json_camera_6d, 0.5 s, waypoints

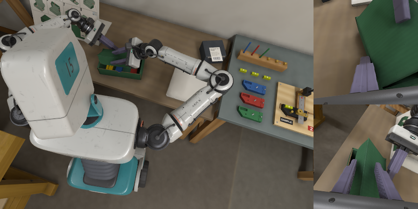R -212 -234 942, -78 -1 63, 12 -98 13, 43. L -224 -306 1053, 70 46 55, -31 88 -35, 0. Base. Camera 929, 5 -36 -93
{"right": {"position": [-0.212, -0.234, 0.942], "rotation": [-0.620, -0.174, -0.765, 0.115, -0.985, 0.130], "gripper": 0.043}, "left": {"position": [-0.224, -0.306, 1.053], "rotation": [0.644, -0.072, -0.762, -0.312, 0.884, -0.348], "gripper": 0.000}, "base": [0.000, 0.000, 0.000]}

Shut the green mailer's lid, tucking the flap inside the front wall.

{"right": {"position": [-0.214, -0.214, 0.972], "rotation": [-0.640, -0.021, -0.768, 0.118, -0.990, -0.072], "gripper": 0.043}, "left": {"position": [-0.223, -0.303, 1.054], "rotation": [0.645, -0.070, -0.761, -0.321, 0.879, -0.353], "gripper": 0.000}, "base": [0.000, 0.000, 0.000]}
